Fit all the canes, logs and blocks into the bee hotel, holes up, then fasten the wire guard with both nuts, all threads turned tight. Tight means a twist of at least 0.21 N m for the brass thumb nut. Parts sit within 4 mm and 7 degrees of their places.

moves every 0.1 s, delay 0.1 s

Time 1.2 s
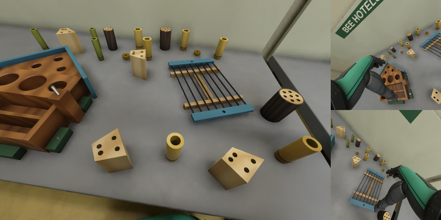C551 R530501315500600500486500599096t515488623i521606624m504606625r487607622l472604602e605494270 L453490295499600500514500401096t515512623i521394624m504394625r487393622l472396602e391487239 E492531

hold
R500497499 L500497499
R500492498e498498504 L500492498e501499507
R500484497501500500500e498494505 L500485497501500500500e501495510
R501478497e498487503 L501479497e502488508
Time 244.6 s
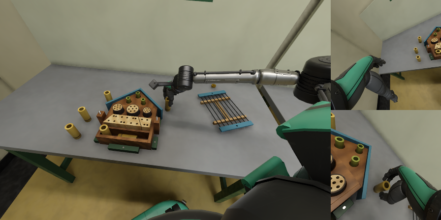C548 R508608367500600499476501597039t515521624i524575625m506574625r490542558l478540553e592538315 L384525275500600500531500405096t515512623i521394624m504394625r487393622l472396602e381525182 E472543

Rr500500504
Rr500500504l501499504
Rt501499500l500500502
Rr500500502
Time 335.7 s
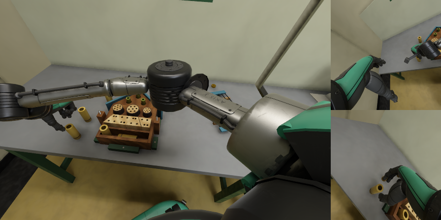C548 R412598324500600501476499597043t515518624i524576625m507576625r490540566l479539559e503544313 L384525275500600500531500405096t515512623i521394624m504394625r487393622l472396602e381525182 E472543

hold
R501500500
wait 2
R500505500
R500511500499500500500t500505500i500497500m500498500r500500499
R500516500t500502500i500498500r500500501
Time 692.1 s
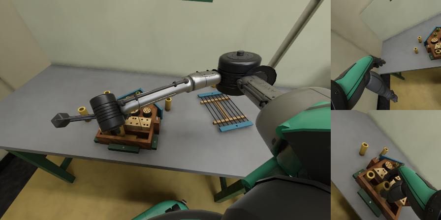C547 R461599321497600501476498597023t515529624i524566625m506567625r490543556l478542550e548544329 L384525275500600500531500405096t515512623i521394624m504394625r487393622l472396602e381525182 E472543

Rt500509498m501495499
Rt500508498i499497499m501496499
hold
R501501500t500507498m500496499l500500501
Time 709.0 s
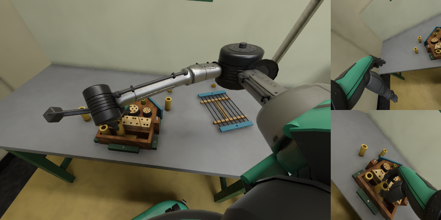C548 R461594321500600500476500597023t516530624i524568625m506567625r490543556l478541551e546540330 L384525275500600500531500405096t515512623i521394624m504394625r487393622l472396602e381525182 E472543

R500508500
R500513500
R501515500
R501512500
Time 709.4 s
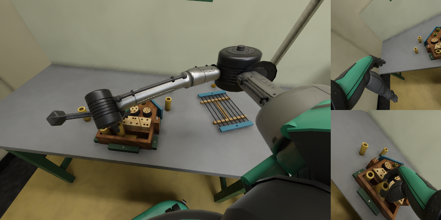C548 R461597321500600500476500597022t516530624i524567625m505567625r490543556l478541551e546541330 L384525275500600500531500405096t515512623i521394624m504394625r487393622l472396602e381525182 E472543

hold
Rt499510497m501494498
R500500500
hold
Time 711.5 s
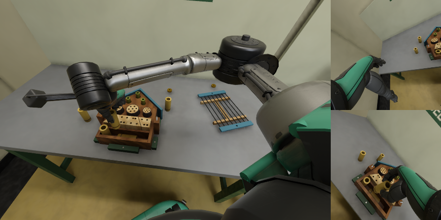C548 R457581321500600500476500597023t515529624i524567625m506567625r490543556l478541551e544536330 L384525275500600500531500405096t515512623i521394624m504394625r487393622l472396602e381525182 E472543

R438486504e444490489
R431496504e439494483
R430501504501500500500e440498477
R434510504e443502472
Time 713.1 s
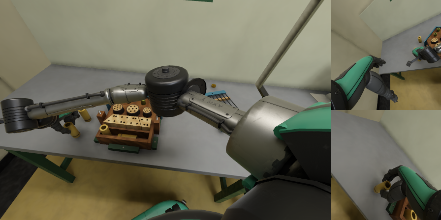C548 R413606324501600503476498597023t515529624i524567625m506567625r490543556l478541551e503547312 L384525275500600500531500405096t515512623i521394624m504394625r487393622l472396602e381525182 E472543

hold
R499503500
R499505500
R500506500
R500505500e500507498
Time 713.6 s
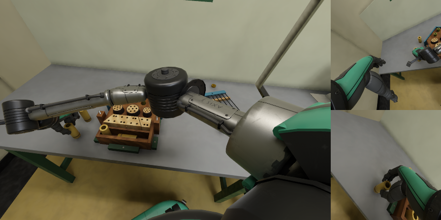C548 R412607324501600502476498597023t515529624i524567625m506567625r490543556l478541551e502548312 L384525275500600500531500405096t515512623i521394624m504394625r487393622l472396602e381525182 E472543

R500504500e501509498
R500502500e502509498
hold
hold
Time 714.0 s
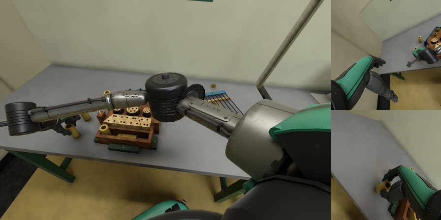C548 R412609324501600502476498597023t515529624i524567625m506567625r490543556l478541551e503551311 L384525275500600500531500405096t515512623i521394624m504394625r487393622l472396602e381525182 E472543

hold
Rt501508498i499497499m500495498
Rt500503500i500499500m500498500
Rt500499500i500501500m500501500
Rt500499500i500501500
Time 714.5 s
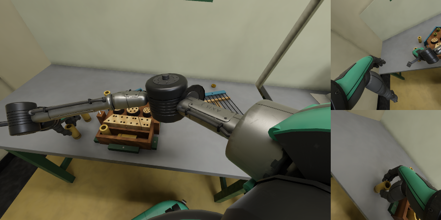C548 R412609324501600503476498597024t515528624i524567625m506568625r490543556l478541551e503551311 L384525275500600500531500405096t515512623i521394624m504394625r487393622l472396602e381525182 E472543

Rt500498500i500502500m500502500
Rt500498500i500503500m500503500
Rt500493500i500506500m500506500r500499501l500499501
Rt500488500i500511500m500511500r500499502l501498503
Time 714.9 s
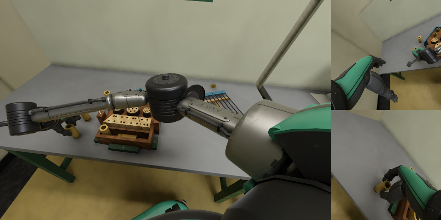C548 R412609324501600503476498597029t515526624i524570625m506571625r490543556l478541551e503551311 L384525275500600500531500405096t515512623i521394624m504394625r487393622l472396602e381525182 E472543

Rt500489500m500508500r500498506l501498505
Rm500505500r500499504
Rr500497504
Rr500498503l500500502
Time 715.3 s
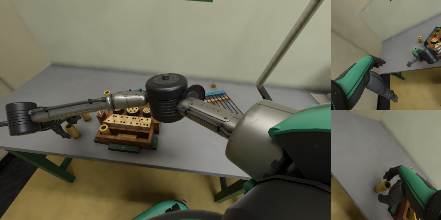C548 R412609324501600503476498597050t515515624i524580625m506580625r490541561l479539556e503551311 L384525275500600500531500405096t515512623i521394624m504394625r487393622l472396602e381525182 E472543

Rt500499500r500499503
Rr500500502l500500502
Rr500500502
Rr500501502l500500502
hold
R500499500
R500493500
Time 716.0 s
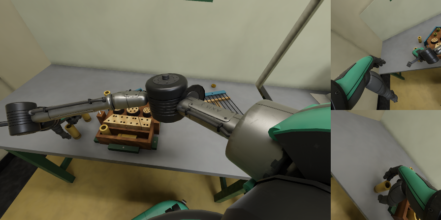C548 R412609324501600503476498597051t515514624i524580625m507580625r490540566l478539559e503551311 L384525275500600500531500405096t515512623i521394624m504394625r487393622l472396602e381525182 E472543

R500483499
R500469499500500501500
R500458499
R500456500498500501500
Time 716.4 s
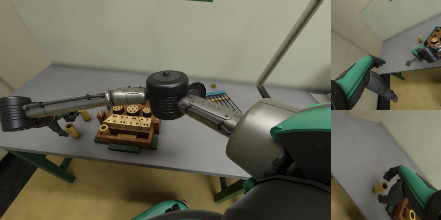C548 R412602324500600503476498597051t515514624i524580625m507580625r490540566l478539559e503549312 L384525275500600500531500405096t515512623i521394624m504394625r487393622l472396602e381525182 E472543

R500461500e501475506
R501473500498500500500e500477505
R501483500e500483503
R500492500e500493501
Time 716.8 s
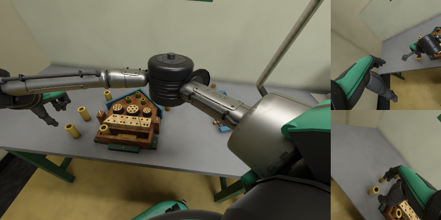C548 R412587324499600501476499597051t515514624i524580625m507580625r490540566l478539559e503540314 L384525275500600500531500405096t515512623i521394624m504394625r487393622l472396602e381525182 E472543

Re500497500
hold
hold
R501507501t500501500m500499500
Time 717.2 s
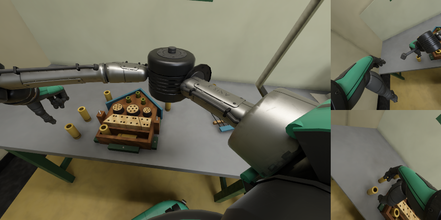C548 R412585324499600500476500597051t515514624i524580625m507580625r490540566l478539559e503538314 L384525275500600500531500405096t515512623i521394624m504394625r487393622l472396602e381525182 E472543

R501514501t500505500i500498501m500498500
R501523502t500502500
R501527501t500502500i500499500
R501523501t500506499i499496499m500496499r500500499l501500499
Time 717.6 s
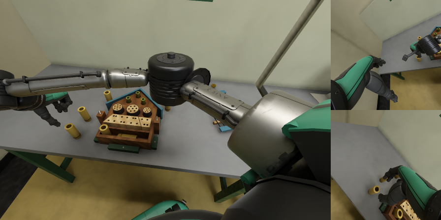C548 R412591324500600500476500597047t515516624i524578626m506578625r490540566l478539559e504540314 L384525275500600500531500405096t515512623i521394624m504394625r487393622l472396602e381525182 E472543

R500514500t500501500i500498500m500499500r499500500l501500500
R500506500t500505500i500497500m500498500r500500499l500500499
R500503499t500498500i500500501m500500501r500500501l500500501
Rt500498500
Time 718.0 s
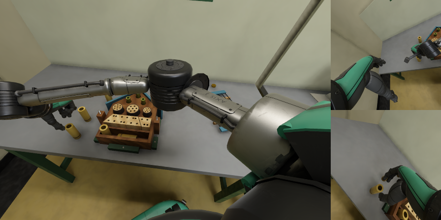C548 R413597324500600500476500597041t515520624i524576625m506576625r490540565l479539559e504544314 L384525275500600500531500405096t515512623i521394624m504394625r487393622l472396602e381525182 E472543

R500500500500500499500i500501500
R500500500
hold
hold
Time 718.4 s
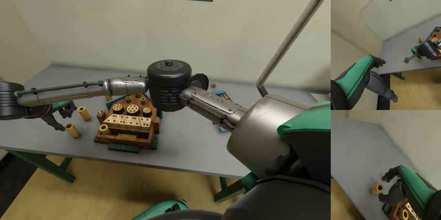C548 R413597324500600500476500597044t515518624i524576626m506576626r490540566l479539560e503544313 L384525275500600500531500405096t515512623i521394624m504394625r487393622l472396602e381525182 E472543

R501505501500500501500t500502500i500498500m500498499
R501511501t500507500i500496500m500496499r500500498l500500498
R501516501t500504500i500496500m500496500r500500499l501500500
R501516500t500504500m500498500l500500499e501504499
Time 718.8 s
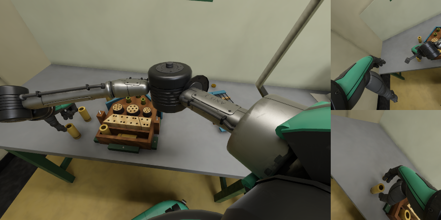C548 R413600325500600500476500597037t515521624i524574625m506573625r490540565l479539559e504545313 L384525275500600500531500405096t515512623i521394624m504394625r487393622l472396602e381525182 E472543

R500513500t500500501i500498500m500499500r500500501l500500501
R500508500t500502500i500498500m500499500
R500504500t500508498i500495499m500496499r500500499l500500499
Rt500501500i500499500m500499500r500500501l501500500
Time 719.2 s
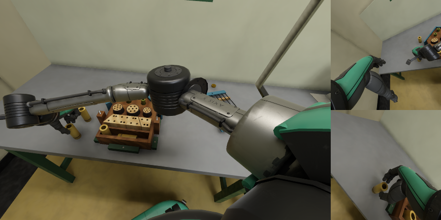C548 R413605325500600500476500597033t515523624i524571625m506572625r490540566l478539560e504547313 L384525275500600500531500405096t515512623i521394624m504394625r487393622l472396602e381525182 E472543

Rr500500501
Rt500499501i500499501m500499501r500500501
Rt500503500i500496500m500496500
Rt500504500m500495500
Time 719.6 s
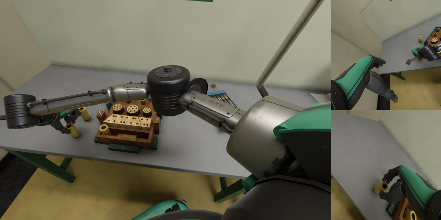C548 R413605325500600500476500597030t515525625i524569626m506570625r490540566l479539559e504547313 L384525275500600500531500405096t515512623i521394624m504394625r487393622l472396602e381525182 E472543

Rt500506499i500497499m500498499r500500499
Rt501511498i499495499m500497499r500500497l500500498
Rt501514496i499493498m500495498l500500497
Rr500500497
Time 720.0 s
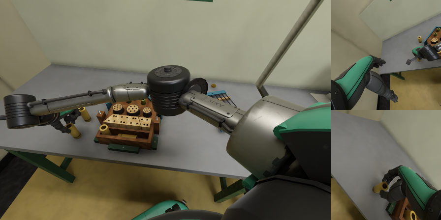C548 R413605325500600500476500597024t515528624i524567625m506567625r490540565l479539558e504547313 L384525275500600500531500405096t515512623i521394624m504394625r487393622l472396602e381525182 E472543

Rt501511497i499492498r500500497l501500497
Rr500500497
Rt501510498i499493499r500500497l501501498
Rr500500497l500500498
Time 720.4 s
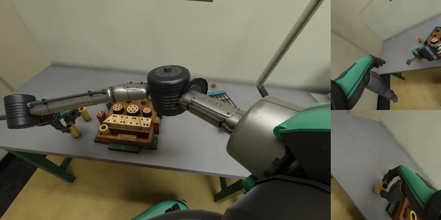C548 R413605325500600500476500597023t515529624i524567625m507567625r490540561l479539555e504547313 L384525275500600500531500405096t515512623i521394624m504394625r487393622l472396602e381525182 E472543

Rt501509498l500500498
Rt502508498i499495498m500497499r500501497l500500498
Rt501507499i499496499m500498500l500501499
Rt501506499i500497499r499502499
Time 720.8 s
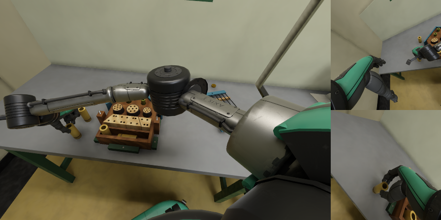C548 R413605325500600500476500597023t515528624i524566625m507566625r491540558l479540552e504547313 L384525275500600500531500405096t515512623i521394624m504394625r487393622l472396602e381525182 E472543

Rt501505499l500501500
R501494500m500499499r499501501l500501501
R501486500t501504499i499497499r500500502l500500502
R500471500t501503499r500500503
